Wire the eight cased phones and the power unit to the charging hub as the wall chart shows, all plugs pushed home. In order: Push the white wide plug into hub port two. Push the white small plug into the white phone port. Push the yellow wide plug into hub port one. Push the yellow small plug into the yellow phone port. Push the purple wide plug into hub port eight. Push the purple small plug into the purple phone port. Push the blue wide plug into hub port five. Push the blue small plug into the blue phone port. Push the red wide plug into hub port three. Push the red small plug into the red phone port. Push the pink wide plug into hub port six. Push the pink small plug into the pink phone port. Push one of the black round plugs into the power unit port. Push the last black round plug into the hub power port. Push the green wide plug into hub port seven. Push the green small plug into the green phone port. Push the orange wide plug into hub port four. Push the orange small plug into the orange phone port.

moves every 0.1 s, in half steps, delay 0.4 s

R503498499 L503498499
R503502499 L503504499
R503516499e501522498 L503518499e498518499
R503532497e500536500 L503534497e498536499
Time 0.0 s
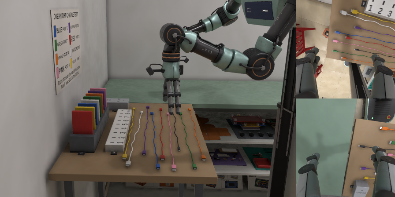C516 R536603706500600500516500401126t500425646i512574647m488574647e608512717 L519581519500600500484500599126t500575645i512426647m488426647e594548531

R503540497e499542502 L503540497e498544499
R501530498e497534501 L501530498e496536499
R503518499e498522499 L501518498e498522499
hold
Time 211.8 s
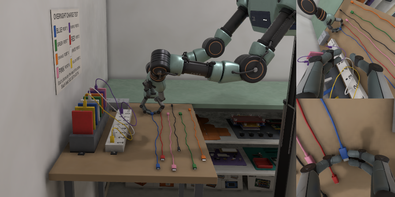C516 R505635651500600500403500522012t500484629i512512630m488513630e581550658 L506588573492569572560561448020t500519646i512482646m488482647e591553537

Rt500508496
L501500503
R503494499 L497500507
R501484496 L493498512
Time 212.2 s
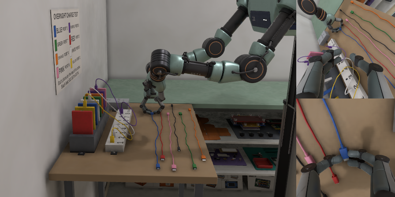C516 R506635651500600500403500522010t500485628i512513630m488511629e581550658 L506588573492569572560561448020t500519646i512482646m488482647e591553537

R500472494t500507496i500493497m500496499 L489498517
R502458484t500506497i500494497m500497499 L486500520
R502444468 L486500520
R500438457496502499500m500497499 L486500518
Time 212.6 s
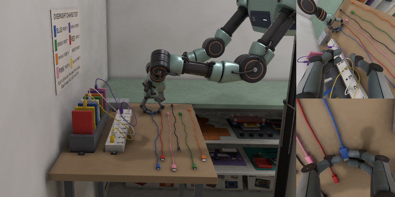C516 R506635651500600500403500522009t500485629i512513630m488511629e581550658 L506589573492569572560561448020t500519646i512482646m488482647e590553538

R499442448488504498500 L486500518
R498454445478504496500 L486500518
R497460441471506493500 L486500520
R496464438466506493500i500493497 L485500522
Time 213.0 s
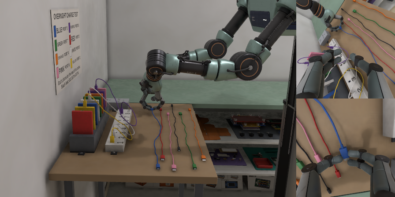C516 R505627647500600500403500522009t500486629i512513630m488511630e583551656 L502589577492569572560561448020t500519646i512482646m488482647e587551541

R499466437464508493500 L487502523
R499466437464508493500 L486500520
R499466437466508493500t500508496i500492496m500496499 L486500518
R498468439466506493500t500508495i500491495m500496498 L486500518
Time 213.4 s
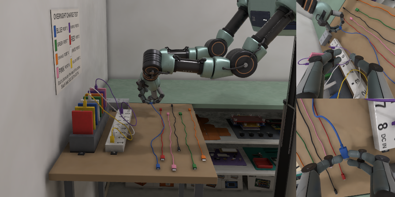C516 R504616635502599485403506525009t500486629i512513630m488511630e582550653 L499590581492569572560561448020t500519646i512482646m488482647e584549543

R498468439464506494500 L488500521
R498468439464508494500t500509495i500490495m500495498 L488500521
R501468438466508493500 L486500520
R500470444470506495500t500508496i500491496m500496499 L487500516
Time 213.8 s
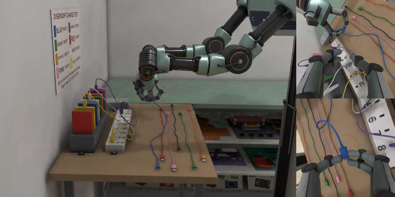C516 R503609621506592461406518528009t500486629i512513631m488511630e579548653 L495590586492569572560561448020t500519646i512482646m488482647e580546546

R500476455475506497500t500506497i500492496m500498499 L493498512
R502484473484504498500 L497498507
R502492488
L504498501
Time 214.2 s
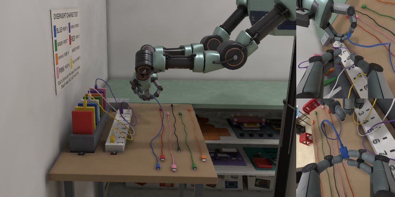C516 R502603607507578438408529527009t500486629i512513631m488510630e577546653 L492591590492569572560561448020t500519646i512482646m488482647e576542548

hold
hold
hold
hold
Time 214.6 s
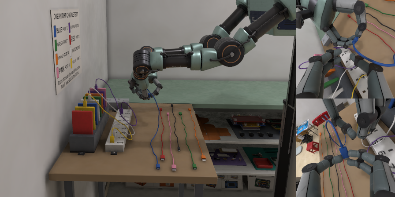C516 R502599600506570429409534525009t500486629i512513631m488510630e576545652 L490591592492569572560561448020t500519646i512482646m488482647e574540549

hold
L514498503498500499500
L524498505496500499500
L538498508494500498500
L544498509494498498500
L535502509496498499500
L519502507498500499500t500495500i500504500m500505500
